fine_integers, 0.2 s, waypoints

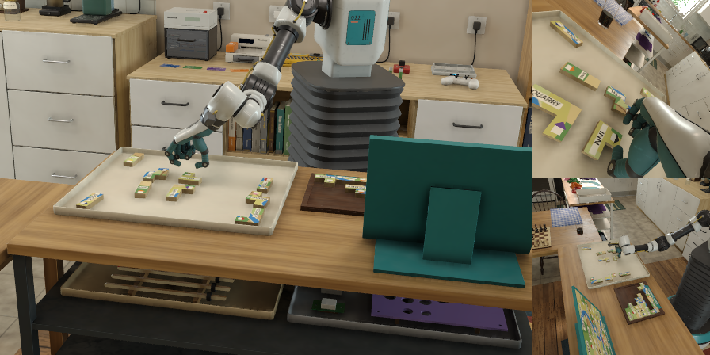R 459 -580 34, 0 1 -100, -42 -91 0, 23, tips 16 20 106, 17 73 108, 7 44 74, -10 40 66, -21 39 60. Base. Camera 2311 -775 708, -91 20 -35, 20 98 3
45945,-58029,3432,-30631,6760,64,2329,1640,2030,10643,1678,7329,10752,661,4389,7365,-974,4044,6591,-2115,3889,5960,0,0,0

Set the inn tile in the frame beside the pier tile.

46016,-58017,2870,-30660,6797,108,2321,1634,1984,10648,1592,7363,10749,662,4389,7375,-976,4020,6525,-2091,3882,5965,-35,98,-10
